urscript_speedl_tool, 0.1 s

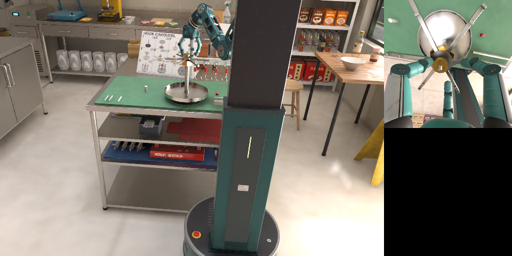R 9 479 1675, 0 100 0, 92 0 -39, 63, tips 0 -44 153, 33 19 152, -33 19 152. Base. Camera 1558, 2 49 87, 100 -4 0

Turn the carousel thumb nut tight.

speedl(in_tool([0.048, 0.026, -0.002, 0.00, 0.00, 0.00]), a=5)
rq_move(145)
set_thumb([0.000, 0.017, -0.003])
set_index([0.000, 0.000, 0.000])
set_middle([0.000, 0.000, 0.000])
set_base([0.004, 0.000, -0.01])
